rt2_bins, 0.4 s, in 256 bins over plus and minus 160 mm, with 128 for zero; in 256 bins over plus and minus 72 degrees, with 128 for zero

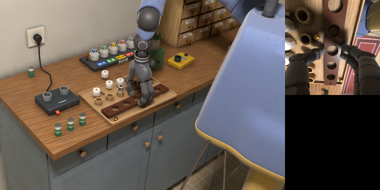R 468 96 896, 0 1 -100, -97 25 0, 48, tips 0 -35 176, 15 35 178, -15 35 178. Camera -201 1221 1817, 41 -71 -57, -83 -55 9

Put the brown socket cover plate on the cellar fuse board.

0 136 126 185 128 128 128 200 128 128 128 128 128 128 128 128 128
